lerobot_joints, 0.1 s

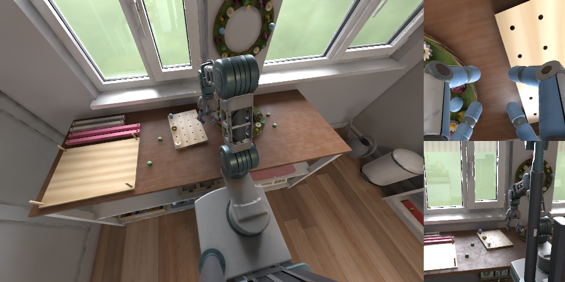R joints -2 -4 16 111 1 51 -27, 592 45 879, 4 -1 -100, 84 54 3, 61, tips 0 -40 158, 40 0 157, 0 40 157, -41 0 158. Torso joints 529. Base. Camera 10 148 1490, 56 -12 -82, -21 -98 0
{"j1.pos": -2.4, "j2.pos": -4.2, "j3.pos": 15.9, "j4.pos": 110.8, "j5.pos": 1.0, "j6.pos": 51.0, "j7.pos": -26.9, "grip.pos": 38, "thumb_x.pos": 0.0, "thumb_y.pos": -40.3, "thumb_z.pos": 157.5, "index_x.pos": 40.5, "index_y.pos": 0.0, "index_z.pos": 157.4, "middle_x.pos": 0.0, "middle_y.pos": 40.2, "middle_z.pos": 157.1, "ring_x.pos": -40.5, "ring_y.pos": 0.0, "ring_z.pos": 157.7, "t1.pos": 529.1, "forward.pos": 0.0, "left.pos": 0.0, "turn_left.pos": 0.0}

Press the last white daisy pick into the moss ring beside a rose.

{"j1.pos": -6.1, "j2.pos": -6.5, "j3.pos": 12.7, "j4.pos": 115.4, "j5.pos": 0.4, "j6.pos": 49.4, "j7.pos": -25.0, "grip.pos": 38, "thumb_x.pos": 0.0, "thumb_y.pos": -40.1, "thumb_z.pos": 157.6, "index_x.pos": 40.4, "index_y.pos": 0.0, "index_z.pos": 157.5, "middle_x.pos": 0.0, "middle_y.pos": 40.5, "middle_z.pos": 157.2, "ring_x.pos": -40.5, "ring_y.pos": 0.0, "ring_z.pos": 157.4, "t1.pos": 529.1, "forward.pos": 0.0, "left.pos": 0.0, "turn_left.pos": 0.0}
